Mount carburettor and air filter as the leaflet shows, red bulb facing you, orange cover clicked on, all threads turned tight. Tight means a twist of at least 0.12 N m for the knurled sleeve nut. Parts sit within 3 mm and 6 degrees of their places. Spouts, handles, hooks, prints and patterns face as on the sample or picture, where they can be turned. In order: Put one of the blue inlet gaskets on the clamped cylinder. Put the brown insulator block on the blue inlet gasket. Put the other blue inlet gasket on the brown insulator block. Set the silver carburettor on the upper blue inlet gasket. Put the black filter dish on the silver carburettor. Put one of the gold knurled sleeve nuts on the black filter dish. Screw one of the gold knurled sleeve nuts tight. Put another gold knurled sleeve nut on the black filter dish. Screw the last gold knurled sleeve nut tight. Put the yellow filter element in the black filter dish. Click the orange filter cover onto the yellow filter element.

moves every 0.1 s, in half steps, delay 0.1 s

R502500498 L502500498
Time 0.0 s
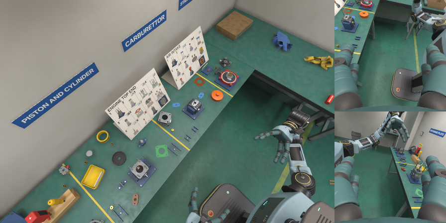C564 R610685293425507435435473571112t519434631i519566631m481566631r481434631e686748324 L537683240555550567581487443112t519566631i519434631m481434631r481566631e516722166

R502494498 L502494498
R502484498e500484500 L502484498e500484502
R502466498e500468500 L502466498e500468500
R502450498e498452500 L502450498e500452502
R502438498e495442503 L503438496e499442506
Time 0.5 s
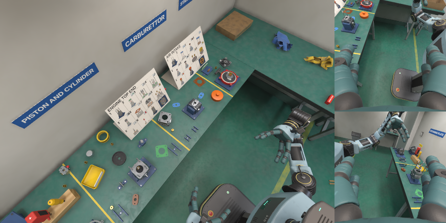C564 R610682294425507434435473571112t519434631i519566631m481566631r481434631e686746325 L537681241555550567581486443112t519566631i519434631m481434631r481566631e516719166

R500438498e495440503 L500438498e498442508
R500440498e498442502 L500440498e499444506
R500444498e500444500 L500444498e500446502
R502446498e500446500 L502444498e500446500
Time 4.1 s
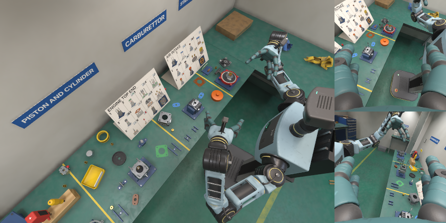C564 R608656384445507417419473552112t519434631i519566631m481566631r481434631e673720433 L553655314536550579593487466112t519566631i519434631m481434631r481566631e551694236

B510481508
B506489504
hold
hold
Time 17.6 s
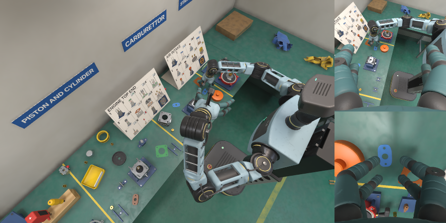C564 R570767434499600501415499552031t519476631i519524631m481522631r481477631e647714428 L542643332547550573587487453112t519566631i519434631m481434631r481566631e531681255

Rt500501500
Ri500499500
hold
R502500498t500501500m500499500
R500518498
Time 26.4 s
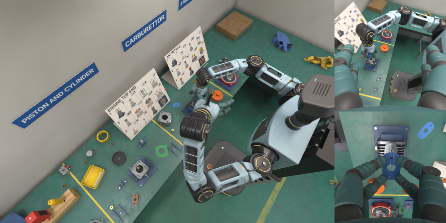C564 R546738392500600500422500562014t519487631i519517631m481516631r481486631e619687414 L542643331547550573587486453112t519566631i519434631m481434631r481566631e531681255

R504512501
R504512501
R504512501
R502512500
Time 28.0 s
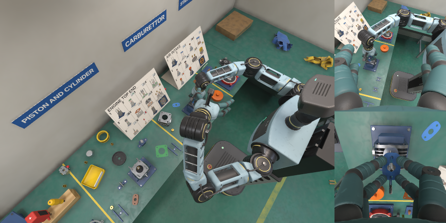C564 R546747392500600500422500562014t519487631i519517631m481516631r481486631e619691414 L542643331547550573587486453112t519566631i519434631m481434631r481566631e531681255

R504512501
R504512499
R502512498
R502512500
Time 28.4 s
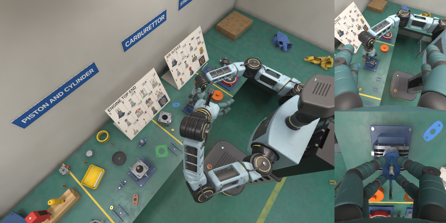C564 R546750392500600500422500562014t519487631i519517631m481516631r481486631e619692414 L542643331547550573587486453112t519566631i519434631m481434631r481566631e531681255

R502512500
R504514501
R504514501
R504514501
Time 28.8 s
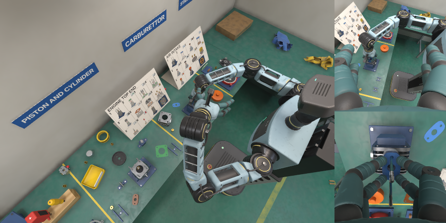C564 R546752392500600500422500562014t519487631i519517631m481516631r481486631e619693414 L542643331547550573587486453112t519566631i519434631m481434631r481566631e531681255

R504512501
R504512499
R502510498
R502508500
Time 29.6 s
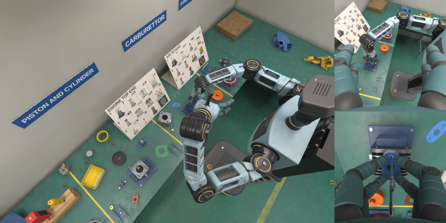C564 R546755392500600500422500562014t519487631i519517631m481516631r481486631e619695414 L542643331547550573587486454112t519566631i519434631m481434631r481566631e531681255

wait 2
Rt500504498m500493497r500507497
Rt500500499i500497498m500497498r500502498
Rt500493499i500503499m500504499r500494499
Rt500489500i500507500m500507500r500490500
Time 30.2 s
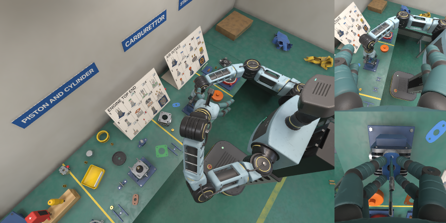C564 R546755392500600500422500562014t519487631i519517631m481516631r481486631e619695414 L542643331547550573587486453112t519566631i519434631m481434631r481566631e531681255

Rm500508501r500490501
hold
Rr500497500
Rm500501500
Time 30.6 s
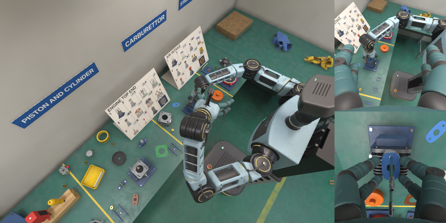C564 R546755392500600500422500562030t519476631i519523631m481523631r481477631e619695414 L542643331547550573587486453112t519566631i519434631m481434631r481566631e531681255

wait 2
R504478499
R504456499
R504438501
R504432501
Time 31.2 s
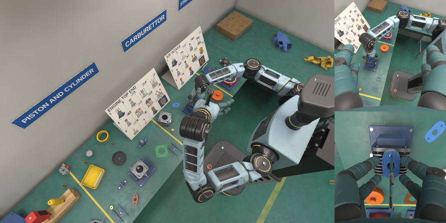C564 R546751392500600500422500562031t519476631i519524631m481524631r481476631e619693414 L542643331547550573587486453112t519566631i519434631m481434631r481566631e531681255

R502428500
R504428499
R509430496
R519436488
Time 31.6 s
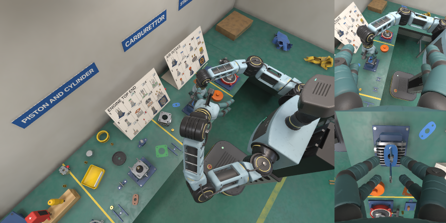C564 R546741392500600500422500562031t519476631i519524631m481524631r481476631e619688414 L542643331547550573587486453112t519566631i519434631m481434631r481566631e531681255

R541456470
R566474450
R585490436
R595498428
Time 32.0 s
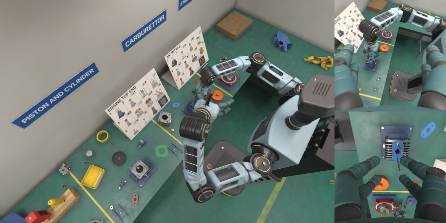C564 R550731389500600500422500562031t519476631i519524631m481524631r481476631e622684417 L542643331547550573587486453112t519566631i519434631m481434631r481566631e531681255

R599500425
R600500423
R598500422
R595502426
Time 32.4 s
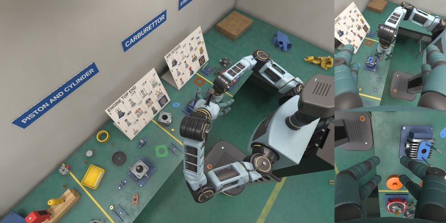C564 R567730374499600501422499562031t519476631i519524631m481524631r481476631e627684421 L542643331547550573587486453112t519566631i519434631m481434631r481566631e531681255

R588502432
R577502443
R563500454
R548500465
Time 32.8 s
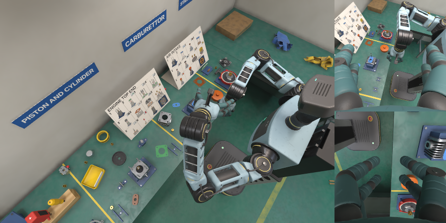C564 R581730363499600501422499562031t519476631i519524631m481524631r481476631e629684422 L542643331547550573587486453112t519566631i519434631m481434631r481566631e531681255

R529500477
hold
hold
hold
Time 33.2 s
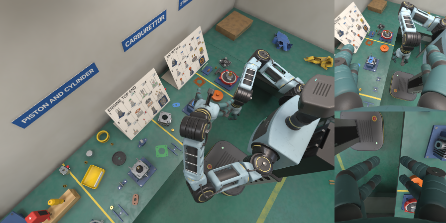C564 R588730357500600500422500562031t519476631i519524631m481524631r481476631e628684422 L542643331547550573587486453112t519566631i519434631m481434631r481566631e531681255

hold
B500501500
B499505498
B498511496
B497517495
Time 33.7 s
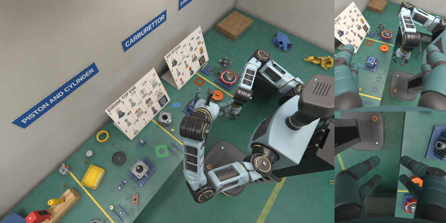C564 R588730357500600500422500562031t519476631i519524631m481524631r481476631e628684421 L542643331547550573587487453112t519566631i519434631m481434631r481566631e530681254

B497522493
B496527491
B495532490
B494537488
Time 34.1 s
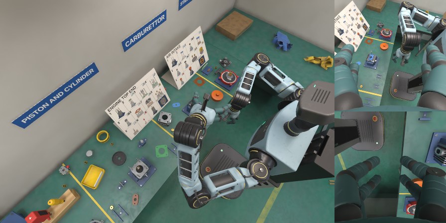C564 R585730351500600500423500564031t519476631i519524631m481524631r481476631e625684413 L538643326548550572587487452112t519566631i519434631m481434631r481566631e524681249

B493542487
B493546485
B493550484
B492553483
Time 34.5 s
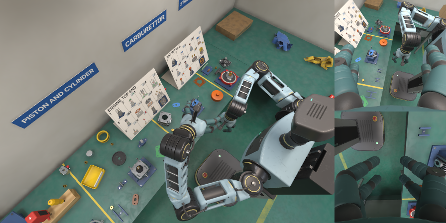C564 R578730339500600500425500567031t519476631i519524631m481524631r481476631e620684399 L530643316551550570585486449112t519566631i519434631m481434631r481566631e512681238

B491556482
B491558481
B491560481
B491562481
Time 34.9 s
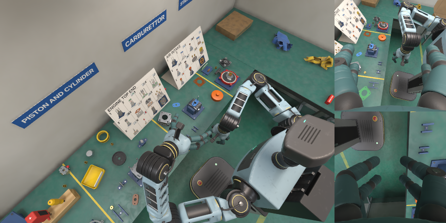C564 R567730322500600500429500571031t519476631i519524631m481524631r481476631e612684379 L518643301554550568582486444112t519566631i519434631m481434631r481566631e496681224

B491563480
B491564479
B491564479
B490563480
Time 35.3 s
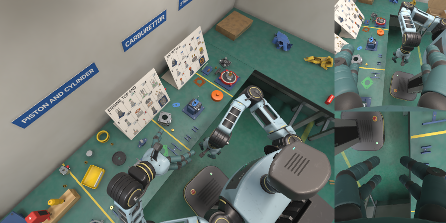C564 R551730301500600500434500575031t519476631i519524631m481524631r481476631e602684357 L501643283559550564578486439112t519566631i519434631m481434631r481566631e476681210

B490561481
B491560481
B492559481
B492556482
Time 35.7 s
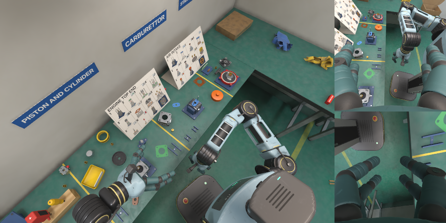C564 R538730285500600500438500579031t519476631i519524631m481524631r481476631e590684336 L487643270562550561574487435112t519566631i519434631m481434631r481566631e456681197

B492553483
B492550484
B493546485
B494542486
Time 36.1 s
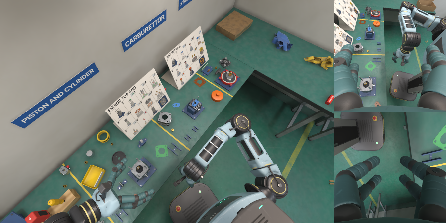C564 R522730268500600500443500582031t519476631i519524631m481524631r481476631e579684319 L470643257566550557570486430112t519566631i519434631m481434631r481566631e437681187

B494537488
R504500501 B495532490
B496528491
B496523493
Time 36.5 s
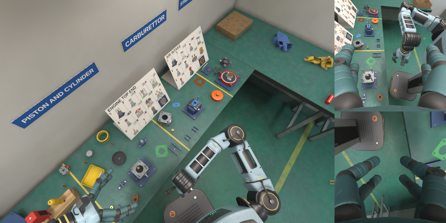C564 R512730258500600500446500584031t519476631i519524631m481524631r481476631e571684307 L460643249568550554568486428112t519566631i519434631m481434631r481566631e424681180

B497517495
B498511496
B499505498
hold
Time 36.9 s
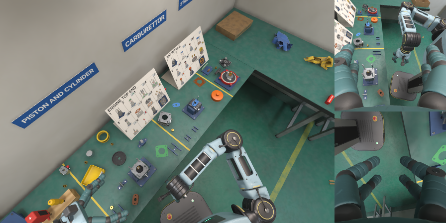C564 R507730254500600500448500585031t519476631i519524631m481524631r481476631e567684301 L454643245569550553566487426112t519566631i519434631m481434631r481566631e418681177

hold
hold
hold
R499500496t500499500i500502500m500501500r500499500
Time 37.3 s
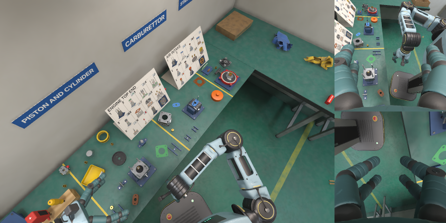C564 R507730254500600500448500585031t519476631i519524631m481524631r481476631e567684301 L455643246569550553566487426112t519566631i519434631m481434631r481566631e418681177

R485500493497504505500t500487500i500513500m500513500r500487500
R469500490495510513500t500480500i500520500m500520500r500480500
R448500485491518523500r500483500
R435500480488522528500
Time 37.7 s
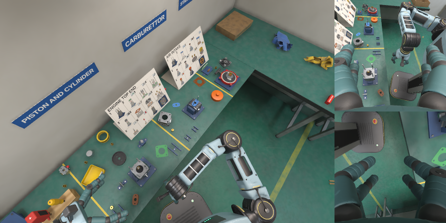C564 R505730253499600499449500586045t519469631i519530631m481530631r481470631e565684300 L454643245569550553566486426112t519566631i519434631m481434631r481566631e418681177

R423506476487524532500
R420512473487526534500
R418522473488526536500
R417530475490526537500
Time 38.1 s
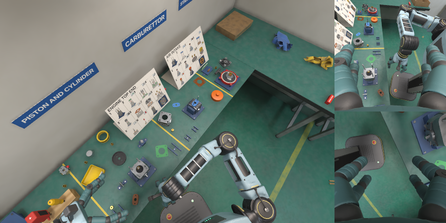C564 R491732249480598493463499593071t519456631i519543631m481544631r481457631e562687299 L455643245569550553566486426112t519566631i519434631m481434631r481566631e418681177

R418542473490526537500
R416552472490526537500
R416562472492526537500
R418572473492524537500
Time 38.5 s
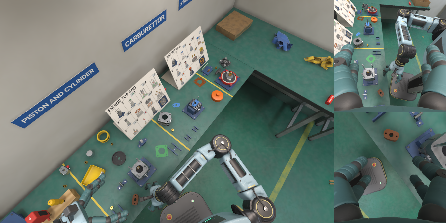C564 R475738245459591493479498598071t519456631i519544631m481544631r481456631e557693297 L455643245569550553566487426112t519566631i519434631m481434631r481566631e418681177

R420580471494524538500
R424586472495524536500
R434582476497522534500
R443572478498518530500
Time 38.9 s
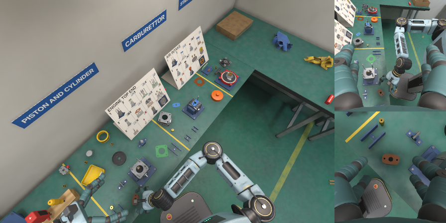C564 R461750241442582497492499600071t519456631i519544631m481544631r481456631e550704292 L455643245569550553566486426112t519566631i519434631m481434631r481566631e418681177

R455558482499514524500
R468544485498510518500
R483526492
hold
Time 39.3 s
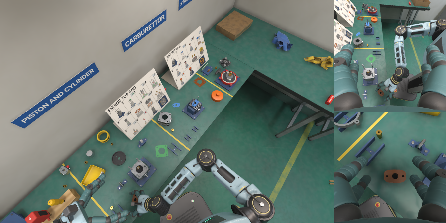C564 R450763237429571503504500600071t519456631i519544631m481544631r481456631e547714285 L455643245569550553566486426112t519566631i519434631m481434631r481566631e418681177

R500502500500502502500
R502500498
hold
R502502500
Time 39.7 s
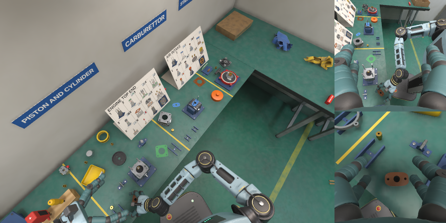C564 R449764237428569503505500600071t519456631i519544631m481544631r481456631e547716284 L455643245569550553566486426112t519566631i519434631m481434631r481566631e418681177

R500518512
R497536522502498500500
R497546524
R499548516
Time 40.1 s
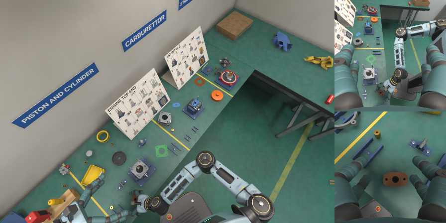C564 R448767239428569504505500600071t519456631i519544631m481544631r481456631e547717284 L455643245569550553566486426112t519566631i519434631m481434631r481566631e418681177

R501544506
R502538500500500502500
R504524499
hold
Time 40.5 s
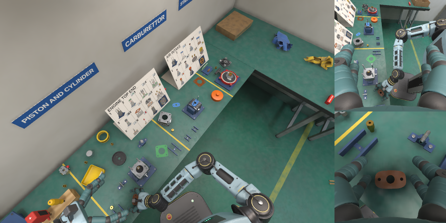C564 R448775241428569503504500600071t519456631i519544631m481544631r481456631e548720283 L455643245569550553566486426112t519566631i519434631m481434631r481566631e418681177

hold
R502500498t500506500i500494500m500494500r500506500
Rt500502500i500497500m500498500r500502500
Rt500508500i500488500m500488500r500512500
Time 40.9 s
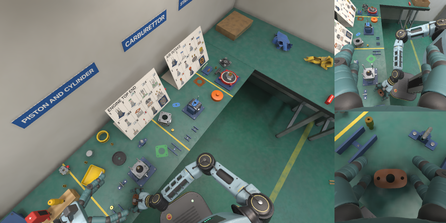C564 R448777241427569503504500600071t519456631i519544631m481544631r481456631e549721282 L455643245569550553566486426112t519566631i519434631m481434631r481566631e418681177

Rt500505500i500495500m500495500r500505500
Rt500505500i500495500m500495500r500505500
Ri500497500m500497500r500503500
Rt500508499i500487498m500486498r500513498
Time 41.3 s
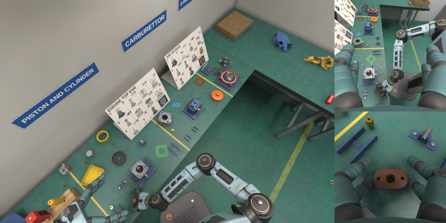C564 R448777241427569503504500600055t519464631i519535631m481536631r481464631e549721282 L455643245569550553566486426112t519566631i519434631m481434631r481566631e418681177

Rt500514498i500477495m500477495r500523495
Rt500516496i500475492m500473492r500527492
Rt500496501i500509501m500499500r500501500
Rt500490502
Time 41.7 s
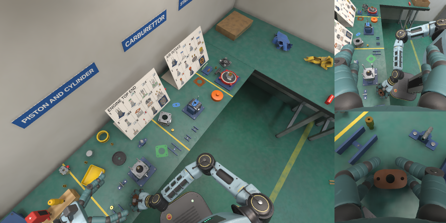C564 R448777241427569503504500600018t519479628i519513626m481533631r481467631e549721282 L455643245569550553566486426112t519566631i519434631m481434631r481566631e418681177

Ri500518504
Rm500497500r500503500
hold
R502494500
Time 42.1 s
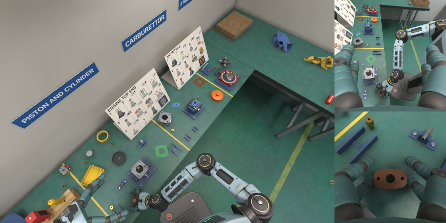C564 R448777241427569503504500600048t519468631i519532631m481535631r481465631e549721282 L455643245569550553566486426112t519566631i519434631m481434631r481566631e418681177

R504476499m500496499r500504499
R507452495m500495499
R519434486r500505499
R536424475r500505500
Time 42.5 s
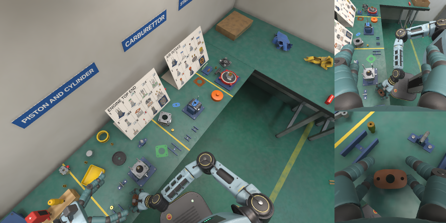C564 R449772240427569503504500600049t519468631i519532631m481534631r481465631e549720283 L455643245569550553566486426112t519566631i519434631m481434631r481566631e418681177

R555416471m500495500
R570410480500502500500r500506500
R575416514500506500500m500494500
R573428552500510500500
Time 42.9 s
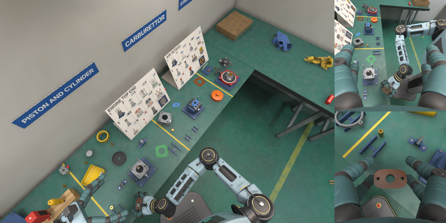C564 R458757236427569504505500600049t519467631i519532631m481534631r481466631e551715288 L455643245569550553566486426112t519566631i519434631m481434631r481566631e418681177

R568438584500512500500r500507499
R565446599500514498500m500493499
R564450605500514498500
R562450605502514500500r500507499
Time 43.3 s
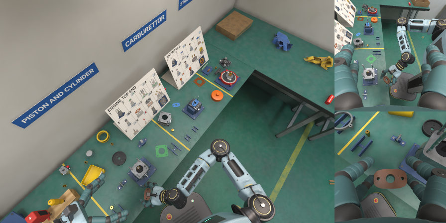C564 R470746251428569509512500599049t519467631i519532631m481534631r481466631e563709297 L455643245569550553566486426112t519566631i519434631m481434631r481566631e418681177

R562450605502512500500m500492499r500508499
R561450607500514500500
R561450607500514500500
R563450607500514500500
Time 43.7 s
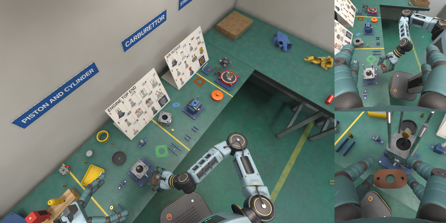C564 R480738269429569514520500598049t519467631i519532631m481534631r481466631e581702303 L455643245569550553566486426112t519566631i519434631m481434631r481566631e418681177

R563450607500514500500m500491498r500509499
R563450607502514500500e600456492
R561452607502514500500e595464485
R561456607500514500500e588472480
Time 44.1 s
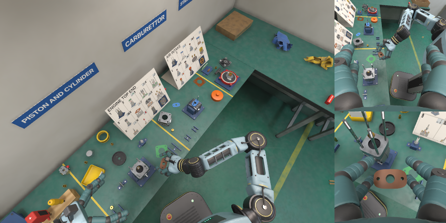C564 R491729288430568520527500596049t519467631i519532631m481534631r481466631e600696303 L455643245569550553566486426112t519566631i519434631m481434631r481566631e418681177

R563462609500514498500m500491499r500510499e576478477
R565470610500514498500e573484474
R565474612500514500500m500490499e567486473
R566480614500514500500r500511498
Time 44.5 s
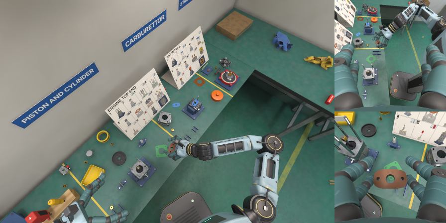C564 R501724305432569525534500594049t519467631i519532631m481534631r481466631e614691299 L455643245569550553566487426112t519566631i519434631m481434631r481566631e418681177

R567488612502514500500
R567494612502514500500
R565500612502514500500m500489498
R565506612500514500500r500511498
